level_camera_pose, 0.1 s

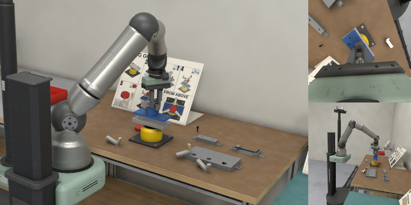R 32 675 1942, 0 100 0, -89 0 -46, 21. Base. Camera 1691, 1 32 95, 100 -4 0
R508669736500600500411500454021 B500500500

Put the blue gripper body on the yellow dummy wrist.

R508669736500600500412500453000
